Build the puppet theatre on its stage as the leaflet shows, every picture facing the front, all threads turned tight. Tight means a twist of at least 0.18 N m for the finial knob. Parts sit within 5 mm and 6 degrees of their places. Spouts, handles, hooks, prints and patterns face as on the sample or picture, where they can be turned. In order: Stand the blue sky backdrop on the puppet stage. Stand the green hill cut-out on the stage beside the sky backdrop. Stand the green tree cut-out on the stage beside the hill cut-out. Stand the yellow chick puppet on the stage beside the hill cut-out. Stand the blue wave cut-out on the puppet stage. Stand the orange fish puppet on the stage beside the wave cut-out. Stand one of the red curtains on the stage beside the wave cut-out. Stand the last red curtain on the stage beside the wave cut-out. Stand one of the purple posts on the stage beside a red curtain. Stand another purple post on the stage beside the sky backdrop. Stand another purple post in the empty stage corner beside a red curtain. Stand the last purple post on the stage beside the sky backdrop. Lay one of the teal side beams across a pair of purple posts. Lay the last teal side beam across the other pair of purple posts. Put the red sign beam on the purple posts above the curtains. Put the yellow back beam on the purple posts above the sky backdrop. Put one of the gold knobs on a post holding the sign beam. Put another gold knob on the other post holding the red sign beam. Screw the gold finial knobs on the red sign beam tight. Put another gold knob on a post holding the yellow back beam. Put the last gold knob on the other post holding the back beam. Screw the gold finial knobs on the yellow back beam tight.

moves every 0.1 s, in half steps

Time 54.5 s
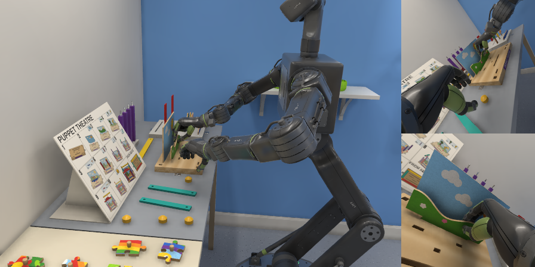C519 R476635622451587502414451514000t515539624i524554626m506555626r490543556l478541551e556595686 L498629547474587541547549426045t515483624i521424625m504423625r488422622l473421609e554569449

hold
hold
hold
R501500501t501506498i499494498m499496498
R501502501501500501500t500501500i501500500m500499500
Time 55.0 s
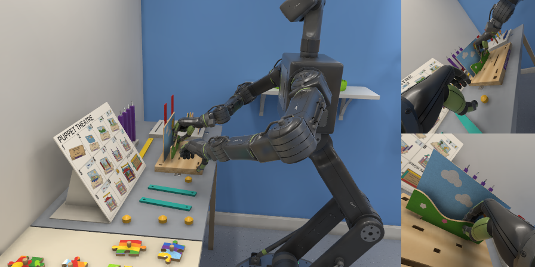C519 R476635622451587502414451514001t515538624i524554626m506555626r490543556l478541551e557595686 L498629547474587541547549426045t515483624i521424625m504423625r488422622l473421609e554569449

Rt500498500i500502500m500502500
R503498500t500496500i500504500m500504500
R504484501t500491500i499511499m500511499r500499502l500499501
R506466502t500490500m500509499r500497503l501497503
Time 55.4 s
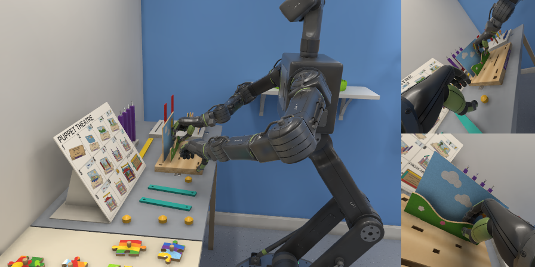C519 R476633622451587503414451514015t515532624i523562626m506562626r490542557l478541552e557595686 L497629547474587541547549426045t515483624i521424625m504423625r488422622l473421609e554569449

R508446512500500497500t500495500i500506499m500505499r500499505l500498505
R509434529499500492500i500501500r500499503l500499503
R509430553499498486500t500502500i500499500m500499500r500500502l500500502e516436546
R510434576499498480500r500500502l501500502e530422556
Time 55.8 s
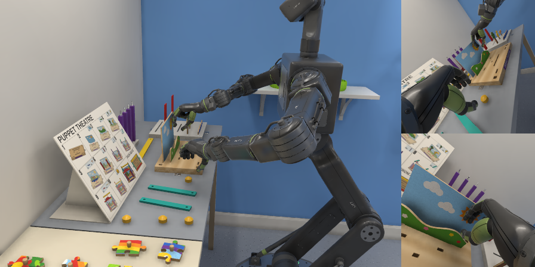C519 R478619631458591502410458513021t515529624i523565625m506565625r490541561l478539556e558586692 L498629547474587541547549426045t515483624i521424625m504423625r488422622l473421609e555569449

R513446594499498477500r500500502e550422558
R515464604498498475500r500500502e561428551
R515480610498498472500r500500502l500500502
R514490611498498472500r500500502
